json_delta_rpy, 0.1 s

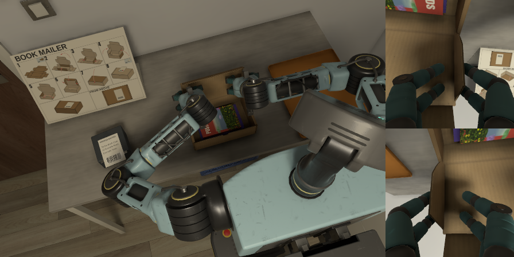R 509 -35 1065, 70 -7 -71, 11 99 0, 39, tips 19 -28 131, 19 27 131, -19 24 130, -19 -27 131. L 509 156 1064, 70 7 -71, -11 99 0, 22, tips 19 23 130, 19 -16 128, -19 -16 129, -19 19 129. Base. Camera -66 210 1977, 44 -4 -90, -26 -96 -9

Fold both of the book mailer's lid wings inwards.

{"right": {"grip": 0.32, "thumb": {"thumb_x": -0.1, "thumb_y": 1.0, "thumb_z": -0.6}}, "left": {"grip": 0.34, "ring": {"ring_x": 0.0, "ring_y": 1.4, "ring_z": 0.5}}}
